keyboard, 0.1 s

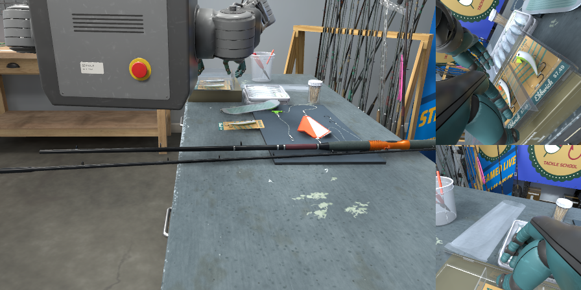R 73 309 1645, -1 88 47, 100 0 3, 19, tips 15 27 124, 22 62 126, 4 61 124, -12 60 122. L -105 319 1615, -2 89 45, -100 0 -4, 19, tips 14 -29 124, 16 -62 125, 4 -63 125, -13 -61 122. Base. Camera 410, 1 37 93, 100 -1 0

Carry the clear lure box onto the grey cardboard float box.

R> r8 s1 z14 thumb 0 1 0 index 0 -2 0 ring 0 3 0 L> r9 z12 index 1 -2 0 ring -1 -4 1
